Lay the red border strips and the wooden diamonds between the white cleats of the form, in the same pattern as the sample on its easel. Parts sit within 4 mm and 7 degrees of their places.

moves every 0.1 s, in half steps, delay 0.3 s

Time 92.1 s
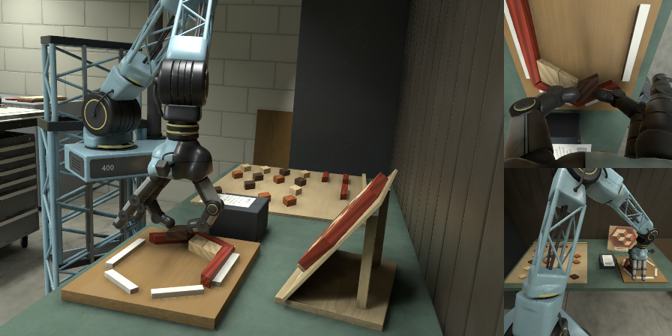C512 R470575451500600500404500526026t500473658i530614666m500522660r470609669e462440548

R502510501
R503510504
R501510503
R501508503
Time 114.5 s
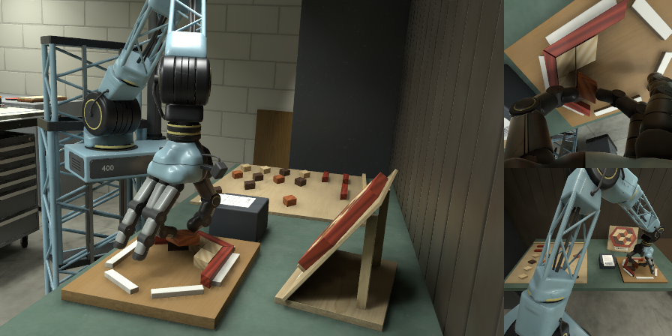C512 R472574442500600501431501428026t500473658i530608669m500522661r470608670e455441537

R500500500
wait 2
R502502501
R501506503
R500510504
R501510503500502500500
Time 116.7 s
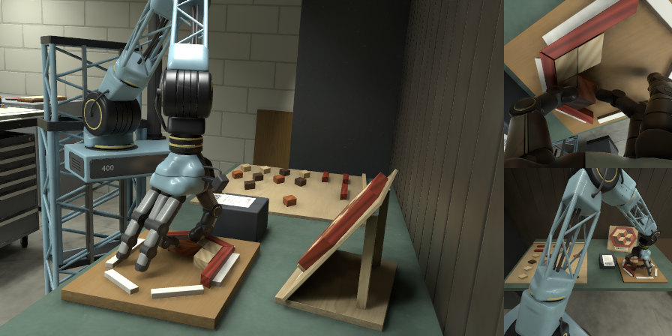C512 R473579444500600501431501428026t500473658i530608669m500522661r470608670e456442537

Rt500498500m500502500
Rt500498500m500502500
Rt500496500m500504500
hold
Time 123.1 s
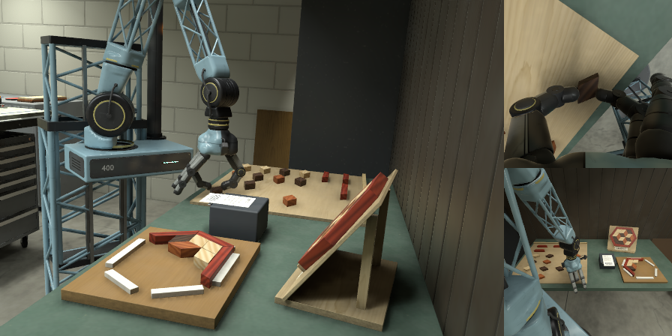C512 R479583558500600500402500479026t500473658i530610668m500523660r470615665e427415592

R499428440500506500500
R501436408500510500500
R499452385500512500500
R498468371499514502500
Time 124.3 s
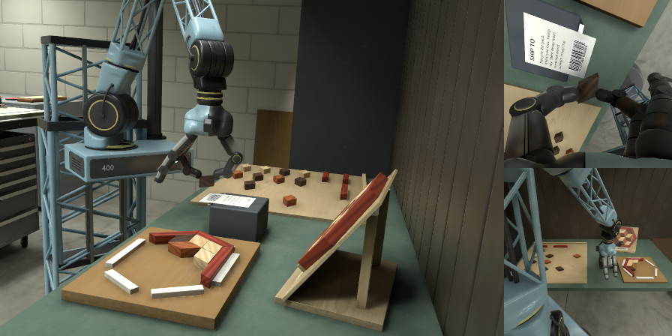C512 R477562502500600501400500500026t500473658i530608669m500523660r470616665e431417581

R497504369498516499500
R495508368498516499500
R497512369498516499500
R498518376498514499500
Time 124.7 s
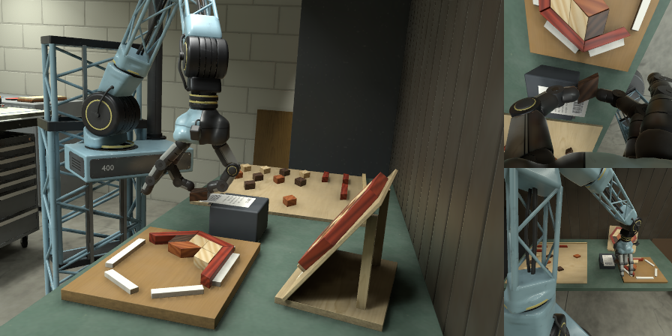C512 R476562474500600500401500511026t500473658i530608669m500523660r470616665e447425567

R498522386498510499500
R498530409498506499500
R500534434
R501534465
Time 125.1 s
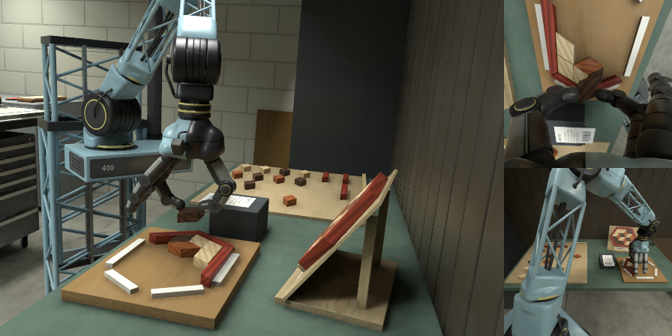C512 R475565447499600501402499522026t500473658i530608669m500523660r470616665e458437549

R499528488
R500516500
hold
R500498500498502499500
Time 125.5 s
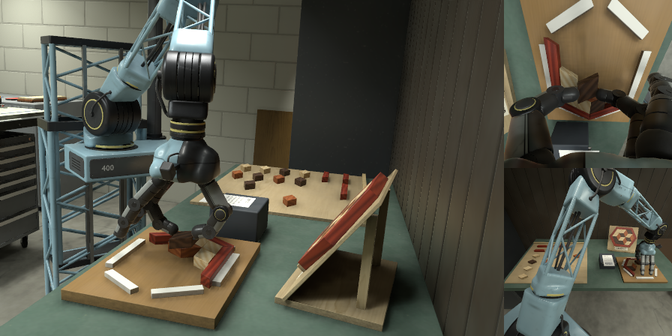C512 R474572435499600501403499523026t500473658i530608669m500523660r470616665e462447536

hold
hold
hold
hold
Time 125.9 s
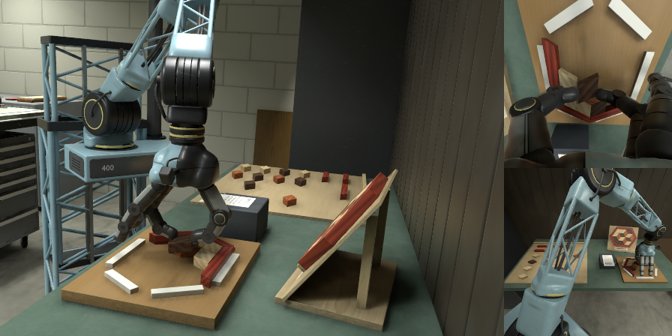C512 R474574435500600500403500524026t500473658i530608669m500523660r470616665e462447536

R502502501
R502504501
R503506499
R503504499500498500500
R501506498
R500508500
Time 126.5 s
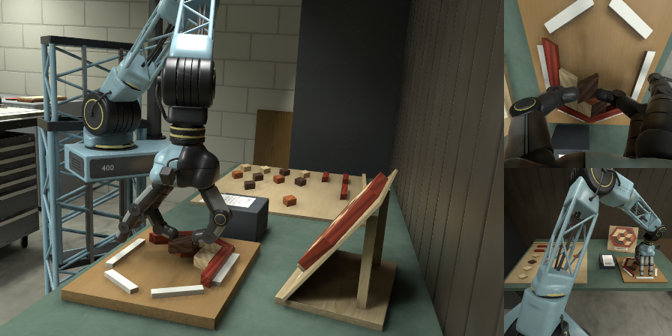C512 R475574435500600500403500524026t500473658i530608669m500523660r470616665e463447536

R500510500
R502508501
R501508503
R501508503
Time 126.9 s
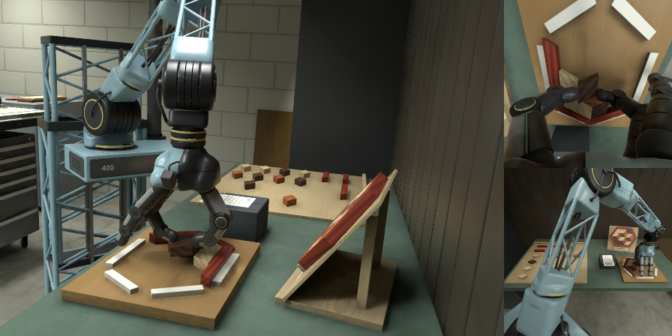C512 R475576435500600500403500523026t500473658i530608669m500523660r470616665e463448535

R501508503
R501506503
R501506503
R502506501
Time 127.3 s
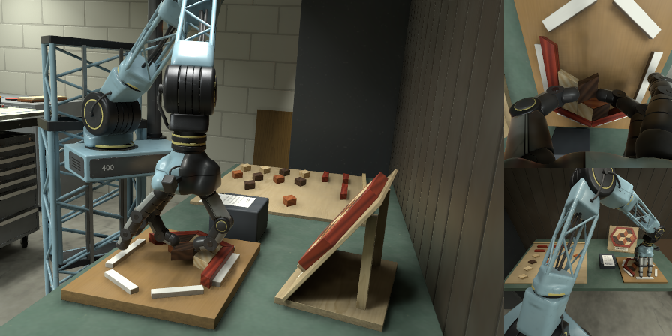C512 R475577435500600500403500523026t500473658i530608669m500523660r470616665e464449535

R500506500
hold
hold
R500500500
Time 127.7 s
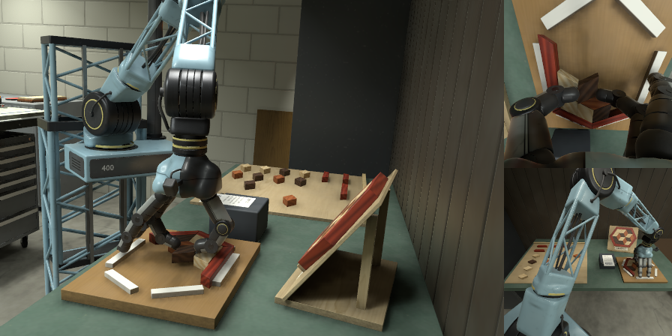C512 R476579436500600500403500523026t500473658i530608669m500523660r470616665e464449535

hold
Rt500501499m500499500
Rt500500501m500499500
Rt500499500m500501500
hold
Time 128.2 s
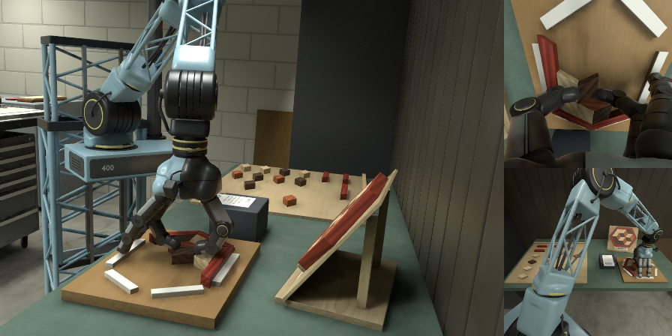C512 R476579436500600500403500523026t500473658i530608669m500523660r470616665e464449535

Rt500498500m500502500
Rt500498500m500502500
Rt500496500m500503500
hold
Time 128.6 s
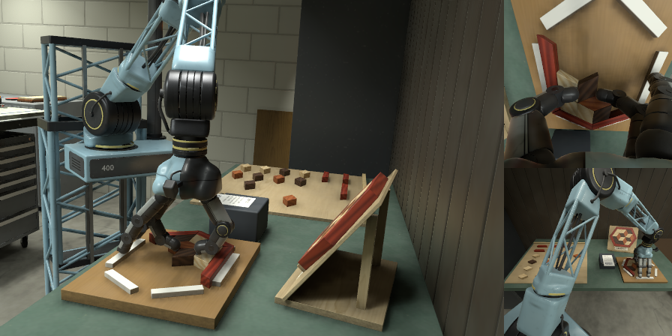C512 R476579436500600500403500523029t500472658i530608669m500524660r470616665e464449535

Rt500498500
hold
Ri500504498m500501500r500502498
Rt500501500i500510493r500505496
Ri500511492r500506495
Ri500510492r500505496
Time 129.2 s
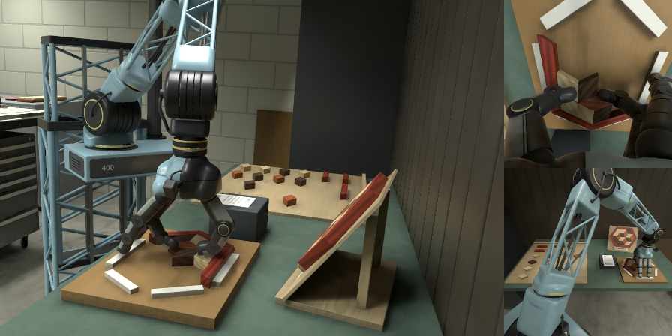C512 R476579436500600500403500523034t500469658i530610668m500527660r470616665e464449535

Ri500507494r500505495
R501490503r500505496
R501474507i500503498r500505496
R504460529
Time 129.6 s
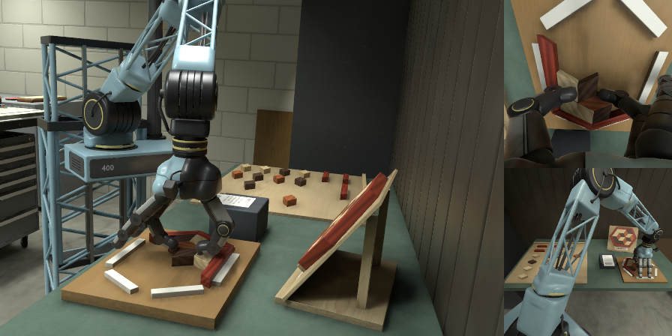C512 R476579436500600500403500523034t500470658i530621660m500527660r470620661e464449535

R510454560500498500500
R515456591500496500500
R519464610500494500500
R519474621502492501500
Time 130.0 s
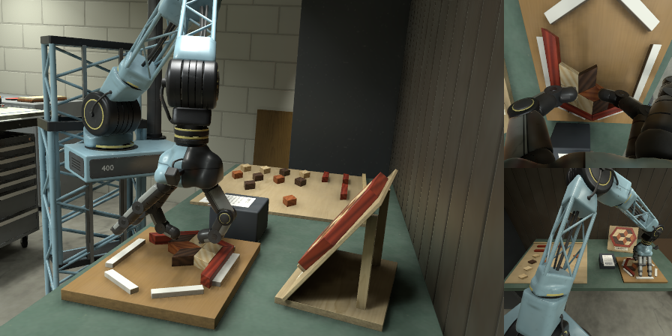C512 R476573440500600500403500523034t500470658i530625657m500527660r470624658e463446538

R521482625502490501500
R520488626502490501500
R520490626502490501500
R520492626502490501500e463466575
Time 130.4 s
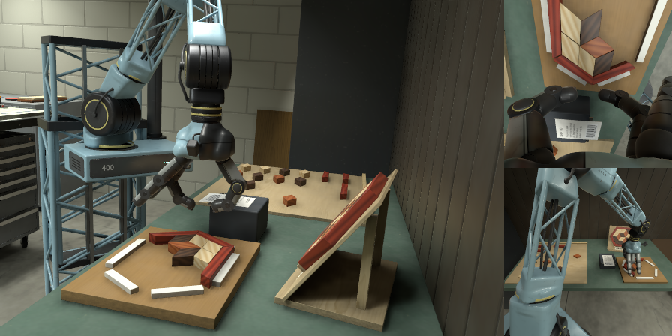C512 R481566463501600499402501518034t500470658i530625657m500527660r470625657e457434555

R520496626502490501500
R521498625502490501500
R521498625502490501500
R520500626502490501500
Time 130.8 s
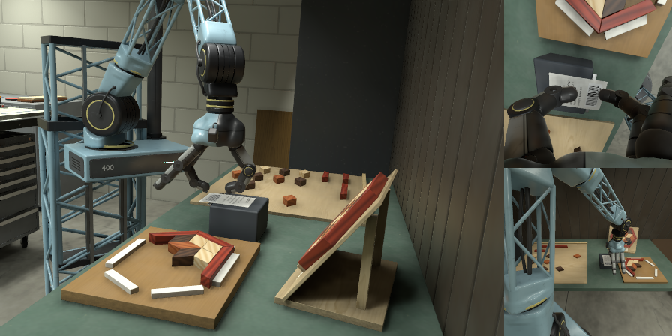C512 R486564490501600499401501511034t500470658i530625657m500527660r470625657e449425572

R520502626502490501500
R521502625502490501500
R520502626502490501500
R520504626502490501500
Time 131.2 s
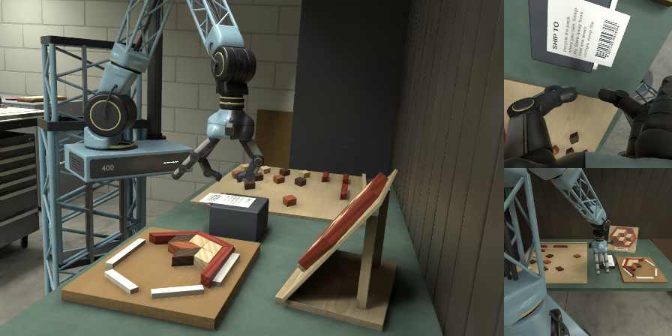C512 R490564516501600499400501504034t500470658i530625657m500527660r470625657e438419585

R519504626502490501500
R519508624502490501500
R521510625503490499500
R519514619503492499500
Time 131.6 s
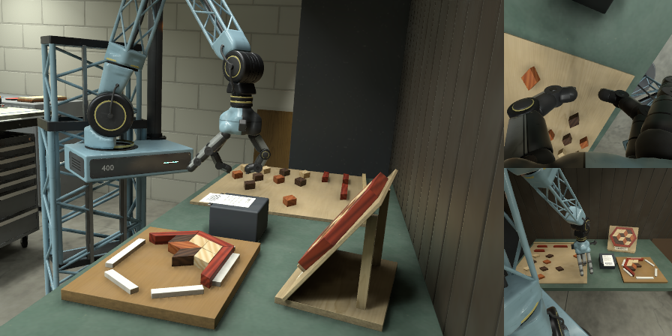C512 R495565543500600499400500497034t500470658i530625657m500527660r470625657e429416593

R518518612503494499500
R517524596
R514530575502498501500e522508519
R508532550502498501500e526508514
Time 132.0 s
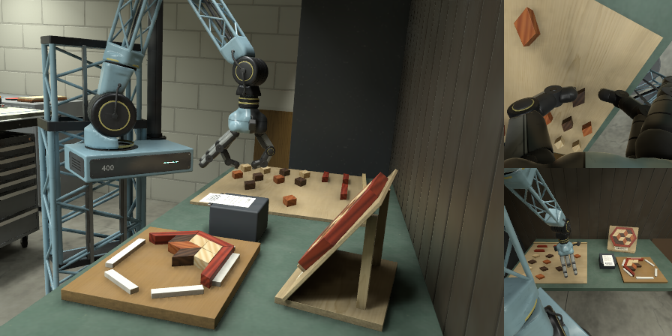C512 R500568568500600500400500491034t500470658i530625657m500527660r470625657e425415598

R503530521e525508514
R499522506e518506513
hold
hold
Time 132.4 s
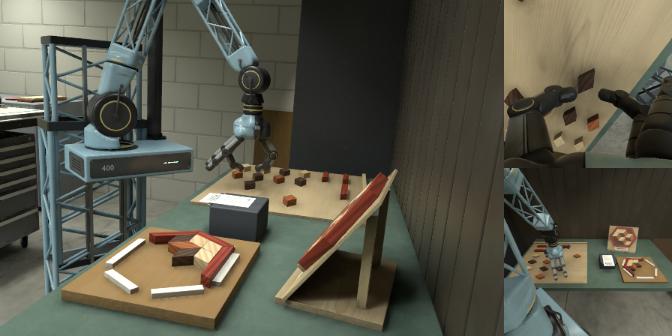C512 R503574583500600500401500489034t500470658i530625657m500527660r470625657e429416603

hold
hold
hold
R503512499
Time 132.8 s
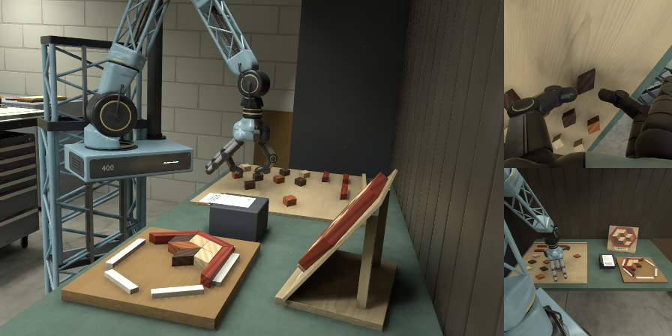C512 R503576583500600500401500489034t500470658i530625657m500527660r470625657e432417605

R504524500
R504528500
R503522499
R501518498
R500514500
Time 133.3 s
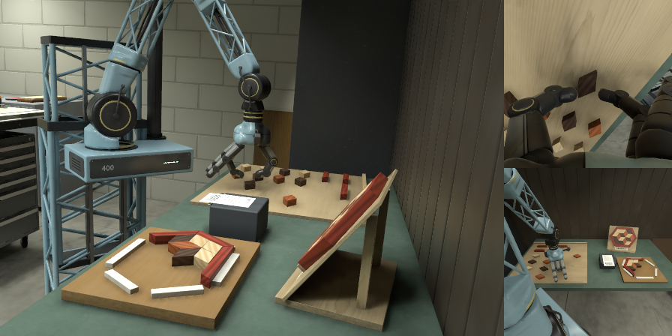C512 R504580583500600500401500489034t500470658i530625657m500527660r470625657e436419606

hold
R500502500
Rt500502500m500498500
Rt500505500m500495500
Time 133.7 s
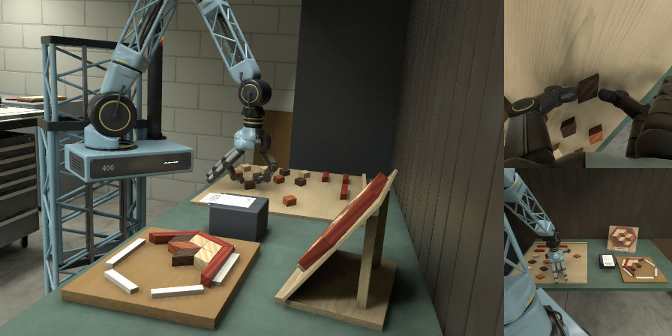C512 R504583583500600500401500489034t500470658i530625657m500527660r470625657e439420606

Rm500495500
Rt500504500m500495500
Rt500499500m500498499
Rt500500499i500497502m500496498r500496503
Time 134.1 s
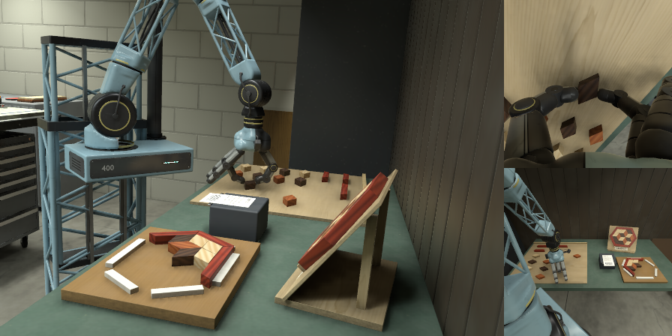C512 R504583583500600500401500489028t500473658i530625657m500524660r470625657e439420606

Ri500495505r500494505
Rt500502499i500493506m500496499r500493506
Ri500492506r500492506
Ri500493505r500492506
Ri500495504r500494504
R500496500i500494504r500494504
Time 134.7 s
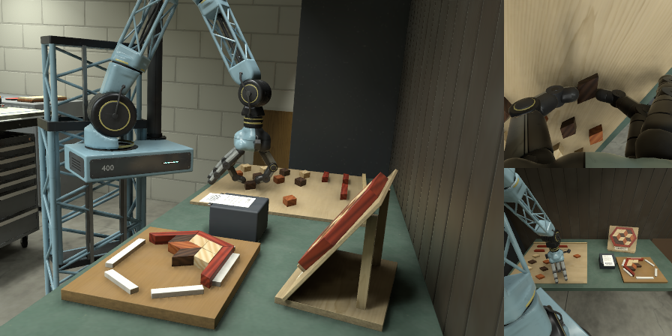C512 R504583583500600500401500489026t500473658i530620661m500522660r470619661e439420606

R498480499i500496503
R496460494t500503499i500499501
R490440469500502500500i500499500
R482430439500504500500i500500499
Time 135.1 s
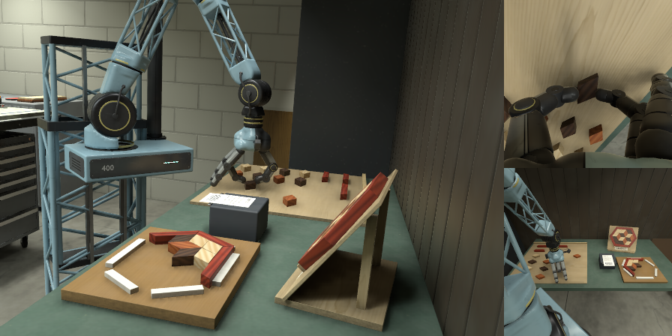C512 R504583583500600500401500489026t500473658i530612667m500522660r470611668e439420606

R471438405500506500500
R463454386499508502500i500499501
R463470377499510502500
R463478372497510501500
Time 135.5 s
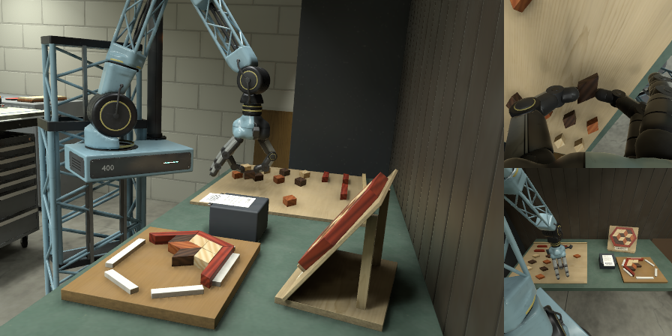C512 R501569574501600501400501491026t500473658i530609668m500522660r470608669e424415598

R461486371497510501500
R461490371499512502500
R462494370499512502500
R462496370497510501500
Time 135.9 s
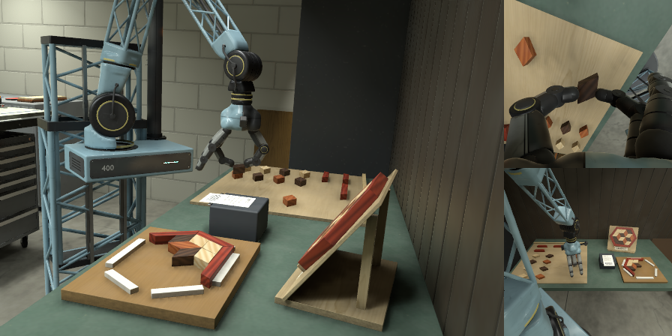C512 R494563552501600501400501497026t500473658i530608669m500522660r470608669e421414593

R462500370497510501500
R463500372498512499500e556518471
R462502370498512499500e559522463
R461502371497510501500e558524452
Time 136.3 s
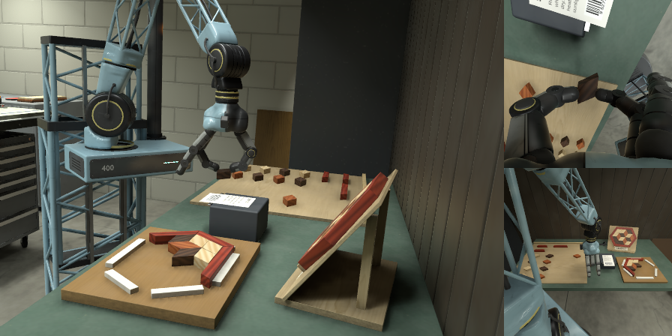C512 R485562524500600501400500505026t500473658i530608670m500522660r470608669e425415587

R461504371497510501500
R461506371497512501500
R461510371500512500500
R463512372498510499500
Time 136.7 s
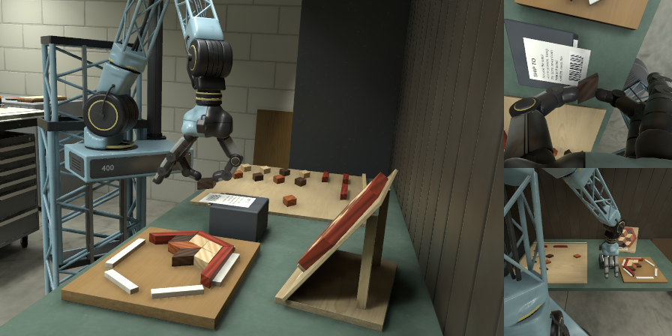C512 R476562498501600501401500513026t500473658i530608670m500522660r470608669e437419578

R464516377498508499500
R466520389498506499500
R472530410498504499500
R478534433
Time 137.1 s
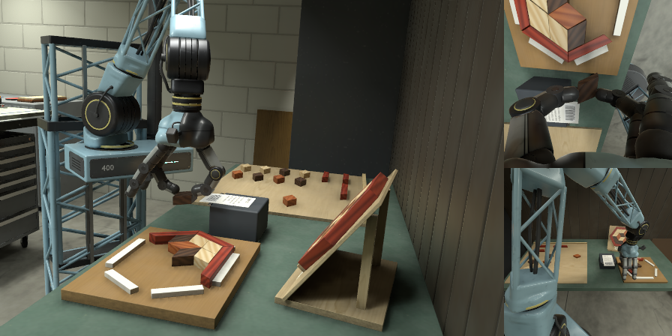C512 R467564470500600501402500520026t500473658i530608670m500522660r470608669e448427562

R490532464497502501500
R497528488
R500518500
R499506502498500499500
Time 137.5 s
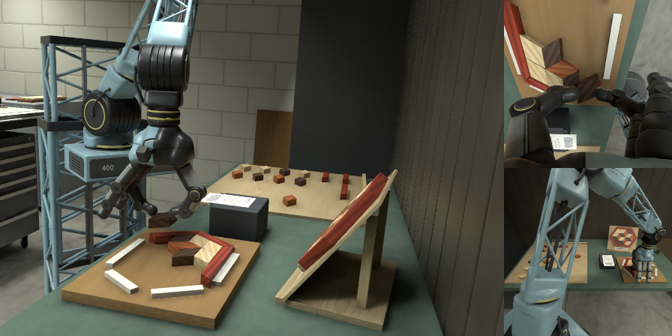C512 R460570450500600501403500523026t500473658i530608670m500522660r470608669e455437545

hold
R502498501
hold
hold
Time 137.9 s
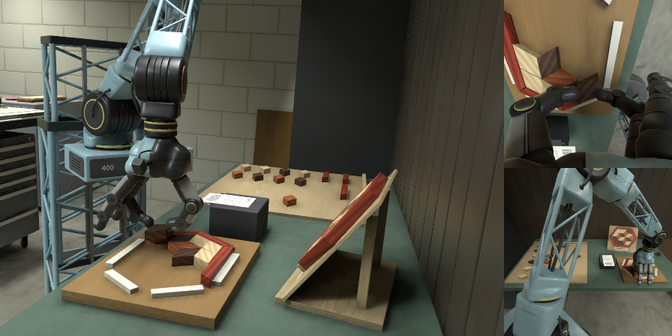C512 R460574449500600500403500524026t500473658i530608670m500522660r470608669e455437544

hold
R500502500
R501506498
R501510498
R501510498
R500510500
